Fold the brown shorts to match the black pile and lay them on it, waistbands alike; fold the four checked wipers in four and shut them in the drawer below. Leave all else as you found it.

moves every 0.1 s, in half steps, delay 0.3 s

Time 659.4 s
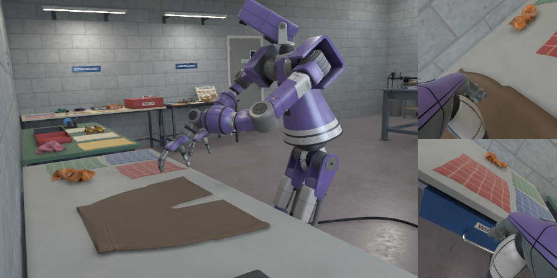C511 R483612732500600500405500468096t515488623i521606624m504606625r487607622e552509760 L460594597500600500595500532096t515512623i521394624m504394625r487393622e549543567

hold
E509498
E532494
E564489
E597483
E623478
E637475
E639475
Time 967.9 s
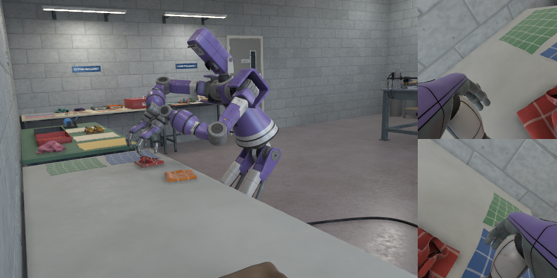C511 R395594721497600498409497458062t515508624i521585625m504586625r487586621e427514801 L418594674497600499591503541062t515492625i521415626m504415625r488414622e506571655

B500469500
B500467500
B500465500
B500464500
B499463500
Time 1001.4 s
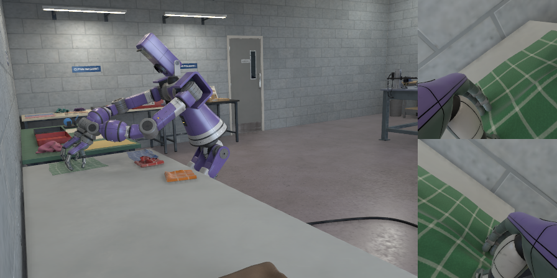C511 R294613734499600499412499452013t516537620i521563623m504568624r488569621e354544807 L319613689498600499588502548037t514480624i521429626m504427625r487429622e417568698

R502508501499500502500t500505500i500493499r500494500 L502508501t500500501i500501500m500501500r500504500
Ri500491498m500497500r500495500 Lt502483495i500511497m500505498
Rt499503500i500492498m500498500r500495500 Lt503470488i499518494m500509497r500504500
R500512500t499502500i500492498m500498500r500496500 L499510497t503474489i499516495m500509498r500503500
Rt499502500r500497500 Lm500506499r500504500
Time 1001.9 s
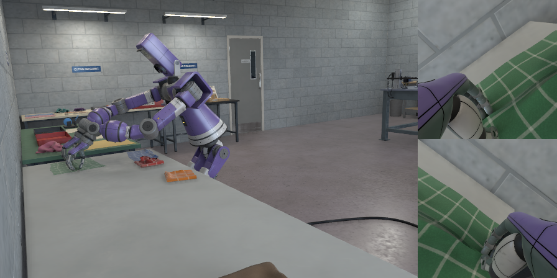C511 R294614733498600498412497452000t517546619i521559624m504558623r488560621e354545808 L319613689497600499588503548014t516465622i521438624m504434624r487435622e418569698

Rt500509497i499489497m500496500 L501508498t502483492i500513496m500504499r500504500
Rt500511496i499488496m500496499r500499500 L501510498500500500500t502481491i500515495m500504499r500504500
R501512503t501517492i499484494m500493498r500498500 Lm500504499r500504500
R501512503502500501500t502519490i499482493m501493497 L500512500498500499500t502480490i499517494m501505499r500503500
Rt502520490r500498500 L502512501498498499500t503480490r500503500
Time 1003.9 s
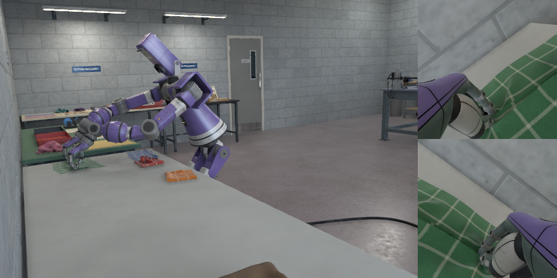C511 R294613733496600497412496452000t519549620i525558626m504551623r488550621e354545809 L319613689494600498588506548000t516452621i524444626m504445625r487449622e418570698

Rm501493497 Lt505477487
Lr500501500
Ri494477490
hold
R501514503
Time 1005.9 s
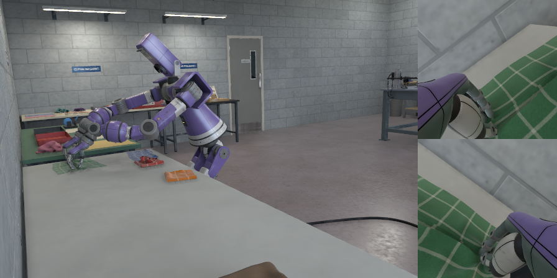C511 R294613733496600497412496452000t518549620i523558626m504551624r488548621e354545809 L319613689494600498588506547013t515468625i521439625m504439625r487439622e418569698

L511500504t500508499i500495500
L509498505t499511499i500491500m500491500r500491500
L507500504t500504500i500492500m500492500r500492500
L503500504t500501501m500494500
Lt500498501
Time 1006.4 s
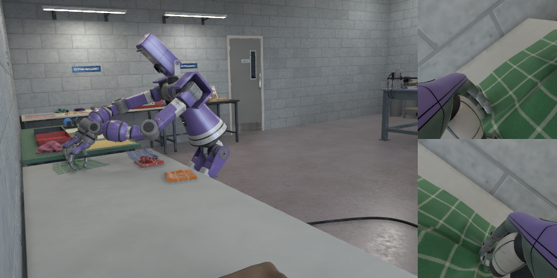C511 R294613733496600497412496452000t518549620i523558626m504551624r488548621e354545809 L323613690500600499588501548037t515482624i521430625m504430625r487429622e419570698

L497504501
L498506499
hold
hold
hold
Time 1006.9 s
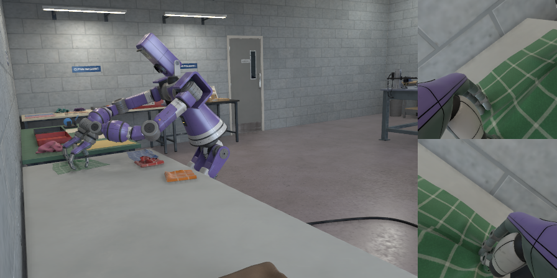C511 R294613733496600497412496452000t518549620i523558626m504551624r488548621e354545809 L323613690500600499588501548044t515483625i521424625m504424625r487424622e420571698

hold
L498504499
L498506499
Lt500499500
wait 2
L497498501
L497492501502502501500t500500499i500499500m500499500r500499500
L498490504t500501500
L501492503499500502500t500503500i500497500m500497500r500497500
L503496504t500506500i500494500m500494500r500494500
L506500506t500503500i500498500m500497500r500497500
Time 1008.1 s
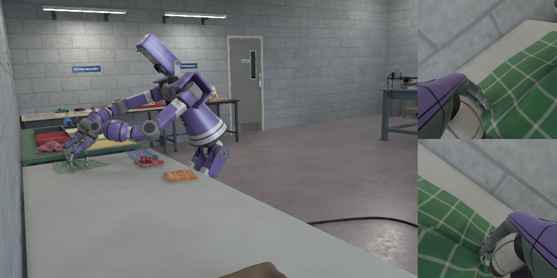C511 R294613733496600497412496452000t518549620i523558626m504551624r488548621e354545809 L323612691499600500588500547044t515483624i521423625m504423625r487423622e420571697

L507502508t500506500i500494500m500494500r500494500
L508502507t500507500i500493500m500493500r500493500
hold
L500506500
L498508499
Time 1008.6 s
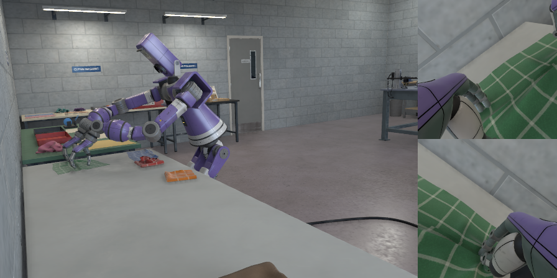C511 R294613733496600497412496452000t518549620i523558626m504551624r488548621e354545809 L325611693499600499588501548060t515491624i521415625m504415625r487415622e421573697

L497510501
hold
L500504500
hold
hold
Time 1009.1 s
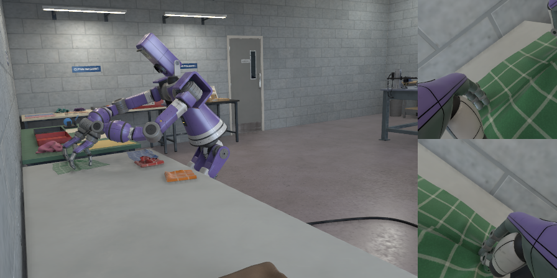C511 R294613733496600497412496452000t518549620i523558626m504551624r488548621e354545809 L325612693499600499588501548066t515494624i521412625m504412625r487412622e422573698

L498502499
L498506499
L498508499
L497510501
L497508501
L500512500
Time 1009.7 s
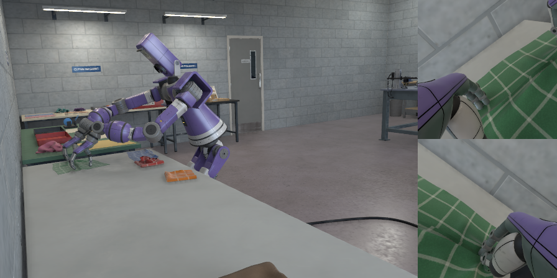C511 R294613733496600497412496452000t518549620i523558626m504551624r488548621e354545809 L325613693499600499588501548066t515494624i521412625m504412625r487412622e422573698

hold
L500510500
hold
Lt501499501
hold
Lt502499501
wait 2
Lt501500500i500501500r500502500
Lt501494500i500505500m500502500r500506500
L498510499t501482499i500511500m500506500
L495510497t502468496i500518499m500510499r500504500
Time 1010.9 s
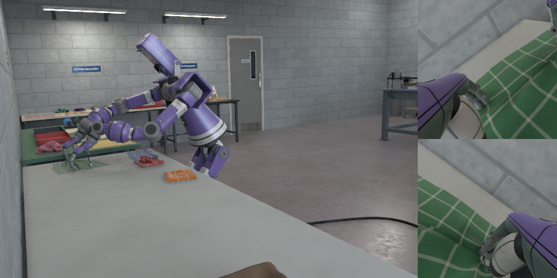C511 R294613733496600497412496452000t518549620i523558626m504551624r488548621e354545809 L325613693499600500588501548067t514494625i521412625m504412625r487412622e421573698

L493510496t503463492i500520497m500513498r500505500
L493510496i500517497m500514498r500510500
L495508497t501493498m500511499r500514500
L495506497t498524506i500487503m500497502r500502500
L495506497t498526506i500480503m500492503
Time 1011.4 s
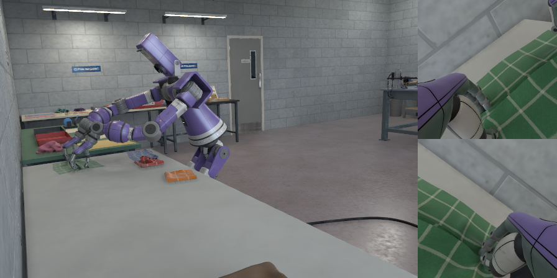C511 R294613733496600497412496452000t518549620i523558626m504551624r488548621e354545809 L324614692499600500588501548016t517460620i521434623m504425624r487420622e421572698

L495506497500500500500t499516503i500483503m500494503r500498499
L495510497t499508502i500491502
L495510497t500501502i500499501m500501501r500503500
L495512497t500498501i500506500m500505500r500503500
L496512495t501493499i500508498m500503499r500505500
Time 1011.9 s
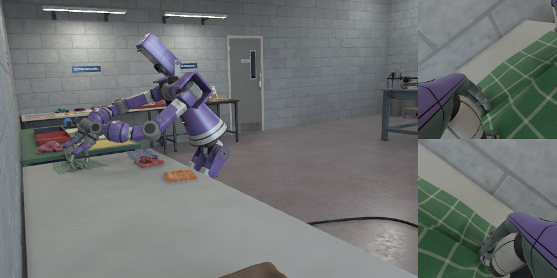C511 R294613733496600497412496452000t518549620i523558626m504551624r488548621e354545809 L322613691498600499588502548037t515477623i521423626m504426625r487426621e420571698

L496512495t502478495i500515497m500506498r500505500
L496512495499500502500t503467489i500518495m500509497
L493508496t503470488i500517495m500510497r500503500
L495506497t502481491i500512496m500508498r500504500
L495506497i499511497m500506499r500504500
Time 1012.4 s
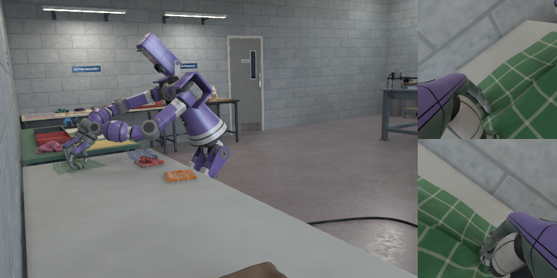C511 R294613733496600497412496452000t518549620i523558626m504551624r488548621e354545809 L321613691499600499588502548016t516465622i521435624m504432624r487433621e419570699

L493508496499500502500t502485493i499512496m500505499r500504500
L493510496t502483493i499514496m500506499r500504500
L496510495t502483492i500515495m501506498
L496510495500498500500t502482491i500516495m501507498r500503500
L496512495499498502500t502481491i499517494m500508498r500503500
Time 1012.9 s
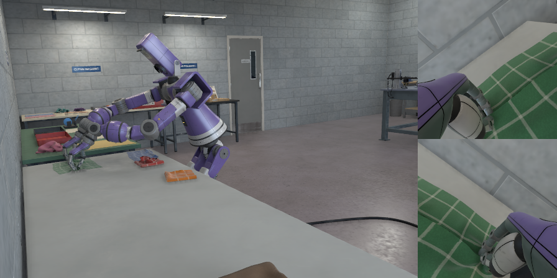C511 R294613733496600497412496452000t518549620i523558626m504551624r488548621e354545809 L320614690496600499588504547000t517454619i521440623m504439623r487438622e418570699

L496512498
L498510499499500497500t502480490i499518493m500508497r500502500
Lt502479489r500502500
Lm501508497
L500512500
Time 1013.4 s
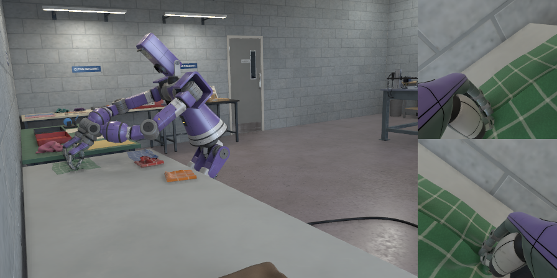C511 R294613733496600497412496452000t518549620i523558626m504551624r488548621e354545809 L319613690495600498588506548000t517454620i521440625m504442624r487443622e418569699

Li497519493
Lr500501500
Lt501478488m500508496
Li500520492
R501512503 L501512498i500520492
R501506503 L503504499m501508496
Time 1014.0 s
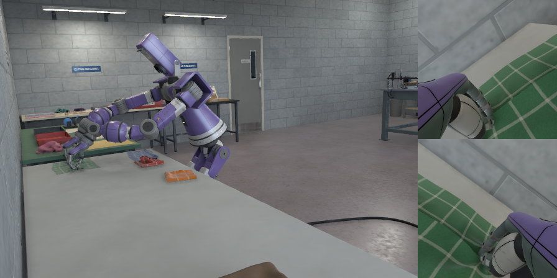C511 R294613733496600497412496452000t518549620i523558626m504551624r488548621e354545809 L318613690495600498588506548000t517454620i520440625m504442624r487445622e418569699

R500496504502500501500 L502494501500500500500r500501500
R500480504501500503500 L503478499
R501466503498500504500 L503462499499500502500t502477488
R504458500498500504500 L503454499498500504500
R505456503500500504500 L504454502498500504500
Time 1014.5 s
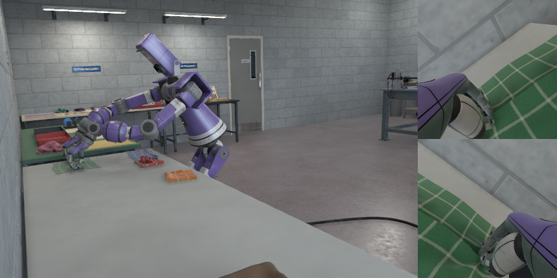C511 R294611734496600498412495452000t518549620i523558626m504551624r488548621e353544810 L319611689495600497588506548000t518454620i521440625m504443624r487446622e418570698

R505452503497500505500 L505454503497500505500i498522491m500509497
R507454504497500505500 L507454504497500505500
R509454505497500505500e497476521 L509454505497500505500
R509454505497500505500 L509454505497500505500t502478488r500501500
R512456507497500505500 L512456507497500505500m501506497
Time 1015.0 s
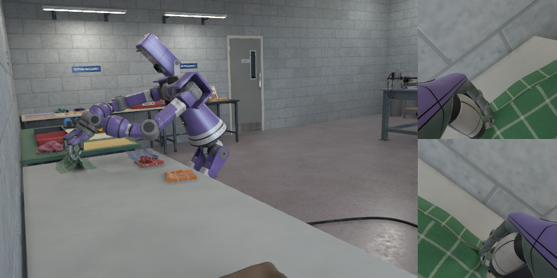C511 R295599734491600496413490452000t518549620i523558626m504551624r488548621e352539816 L320599690491599495587511547000t517452620i516439626m504445624r487446622e419569696

R514458508497500505500m501493496 L514458508497500505500
R516458509496500507500 L516460509497500505500
R518460510496500507500 L518462510496500507500i504524491e508502486
R521462512496500507500 L521462512496500507500e511498476
R526464512496500507500 L525462513496500507500r500501500e513494473
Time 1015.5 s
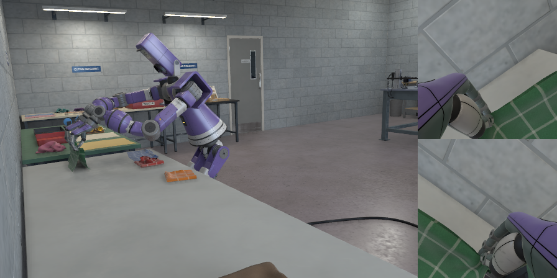C511 R299586736485599493413483453000t519549620i524557626m505551624r488548621e352534822 L323586691485599492587517547000t517451620i516438626m504446624r487447622e421570694

R526468514496500507500 L526466514496500507500t501478488i502524490m501507497e512498479
R526472514497500505500 L526472514496500507500e511504488
R523478512497498505500 L523480512e510502490
R516482509 L518484510498500504500t499477487e507494488
R509494505499500502500 Lr500501500
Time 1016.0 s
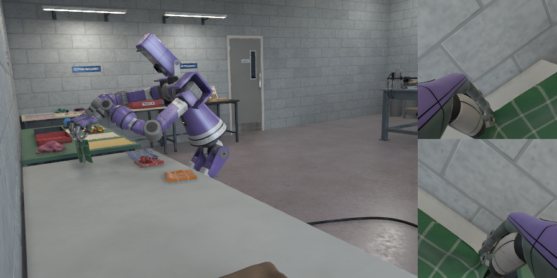C511 R305577740478597489415476454000t519549620i524557626m505551624r488548621e354532830 L330577695478597488585525546000t520451621i522439626m505447624r487448622e425570688

L502498501
Lm500506497
hold
hold
Li497525490
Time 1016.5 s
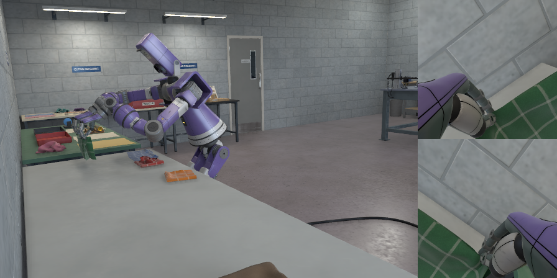C511 R307575741476596488416473454000t519549620i524557626m505551624r488548621e354531833 L332574696476596487585527546000t521451621i522439626m505448624r487449622e426570687

hold
L500498500
Lt499477487i490520491r500501500
Lm500507496
hold
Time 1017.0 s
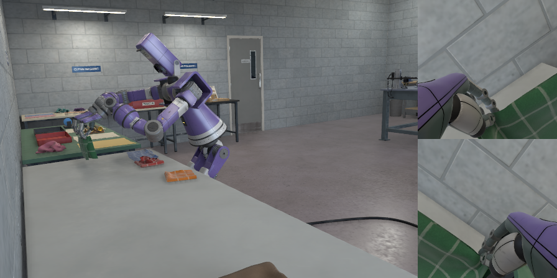C511 R307575741476596488416473454000t519549620i524557626m505551624r488548621e354531833 L332574696476596487585527546000t520451620i531443626m504447624r487449622e426569687

hold
hold
hold
hold
hold
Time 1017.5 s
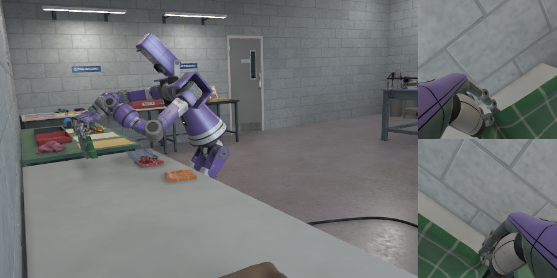C511 R307575741476596488416473454000t519549620i524557626m505551624r488548621e354531833 L332574696476596487585527546000t519450620i531443626m504447624r487450621e426569687

hold
hold
hold
hold
hold
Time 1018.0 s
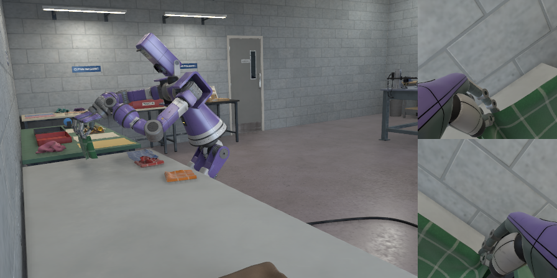C511 R307575741476596488416473454000t519549620i524557626m505551624r488548621e354531833 L332574696476596487585527546000t519450620i531443626m504447624r487450621e426569687

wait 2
R504504500499500502500 L506506501497500501500
R510508503496500503500 L511510504496500503500
R514514508497500505500 L515516506497500505500
R519518508496500507500 L519520508496500507500
R522520510493500508500 L523522508495500509500
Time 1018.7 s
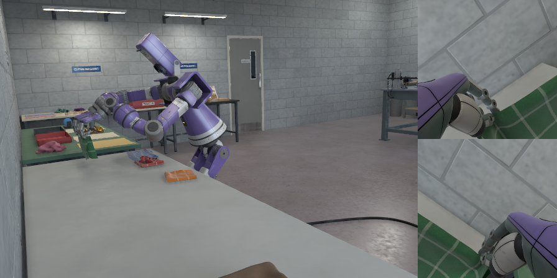C511 R308575741475596487416472454000t519549620i524557626m505551624r488548621e355532834 L333575696476596486584528546000t519450620i531443626m504447624r487450621e427571686

R524522511492500510500 L525524509495500509500
R526522512494500511500e508514518 L526524510495500509500
R525522513494500511500 L526522512494500511500
R525520513494500511500 L526522512494500511500
R526520514494500511500 L525520513494500511500
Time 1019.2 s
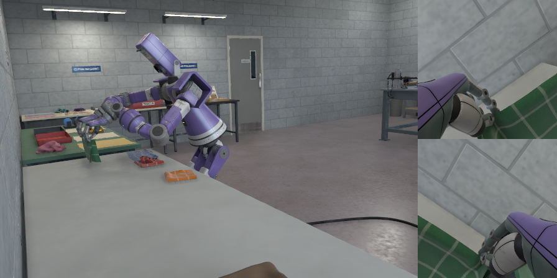C511 R313580743468593482418464455000t519549620i524557626m505551624r488548621e357536838 L338580698469593483582536544000t519450620i531443626m504447624r487450621e435577686

R526520514495500509500 L525520513494500511500e533516498
R526520514495500509500 L526520514494500511500
R526520514494500511500 L526520514494500511500
R526522514494500511500 L527522517494500511500
R525520513494500511500 L525520516495500509500
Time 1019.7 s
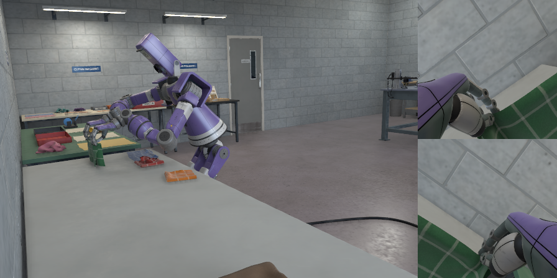C511 R320585747460589478422454458000t519549620i524557626m505551624r488548621e360541843 L345586702459589478578546542000t519450620i531443626m504447624r487450621e445583686

R526522514494500511500 L526520514495500509500
R526522514495500509500 L525520513495500509500
R525520513495500509500 L525522513495500509500
R525520513495500509500e510512508 L526522514495500509500e530510503
R525522513495500509500e508512507 L526520514495500509500
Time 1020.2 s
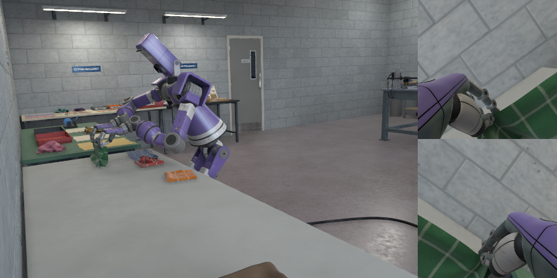C511 R327591750451583473427444460000t519549620i524557626m505551624r488548621e364547847 L352591706451583473573556540000t519450620i531443626m504447624r487450621e454588687

R525522513495500509500 L525520513495500509500
R526522514495500509500 L525522513495500509500
R526520514495500509500 L525520513495500509500
R526520514495500509500 L526520514495500509500
R526520514496500507500 L526520514496498507500
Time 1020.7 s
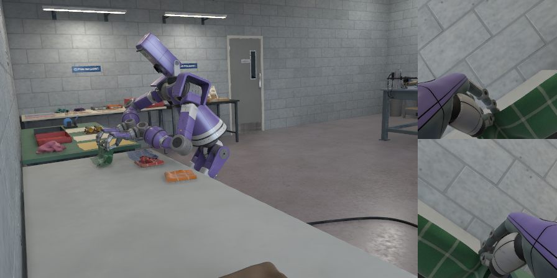C511 R333596754445577469432437463000t519549620i524557626m505551624r488548621e367551850 L358596709444577470568563537000t519450620i531443626m504447624r487450621e463591689

R525520513496500507500 L526520514496500507500
R526518514496500507500 L526520514496500507500e524502502
R526518514496500507500 L525520513496500507500
R525518513496500507500 L525518513497500505500
R523518512497500505500 L523516512497500505500
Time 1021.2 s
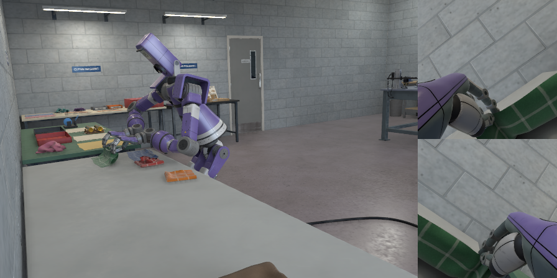C511 R340601758439572467437430466000t519549620i524557626m505551624r488548621e370556851 L365602713439572467563570534000t519450620i531443626m504447624r487450621e471593691

R518514510498500504500 L518512510497500505500
R512510507498500504500 L512510507
Re497500496 L507506504499500502500
R502502501
R500500500
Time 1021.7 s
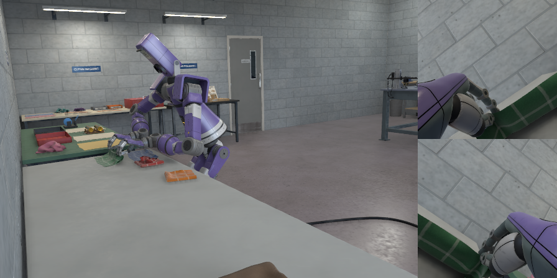C511 R346605761436568465440426468000t519549620i524557626m505551624r488548621e373559852 L371605716435567465559574532000t519450620i531443626m504447624r487450621e476594692

hold
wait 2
Rt500518490i496479491m499495497r500502500 Lt500481490i489517493m501506497r500498500
Rt498502498i497491495m499503499r499509501 Lt498498498i490508496m501498499r500492501
Rt497484503i498505498m499513501r500515501 Lt498517503i494497499m500489501r500485501
Rt497477504i498509499m500516502r500518501 Lt498525504i498493499m500487501r501489500
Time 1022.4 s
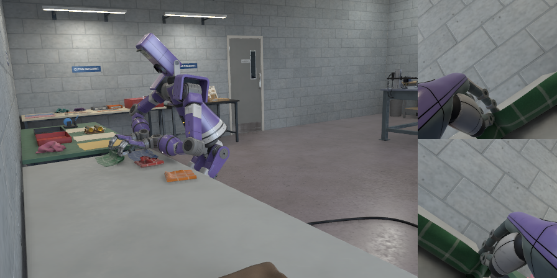C511 R347606761435567464441426468000t519549620i524558626m505551624r488548621e373559852 L372606716435567464559574532000t519450620i530443626m504447624r487450621e476594692

Rt497476505i499510500m500515502r501511499 Lt498526504i497492499m500487501r500492499
Rt499489502i500506501m500506501r500505499 Lt499513502i498493500m500495501r500495499
Rm500501500 Lt500503500i499498500
Rt500501500 Lt500498500m500501500
Ri500499500 Lt500498500
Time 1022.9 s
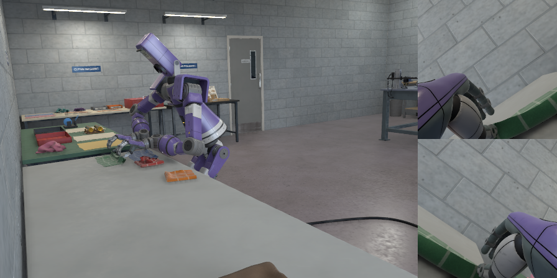C511 R347606761435567464441426468026t515526624i521567625m504568625r488567622e373559852 L372606716435567464559574532026t515474624i521433625m504432625r487435621e476594692

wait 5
R507500504 L507500504
R518500510 L518500510
R529500518 L530498516
R538498523 L540496519
R534496521i500501500r500501500 L537496516e521500503
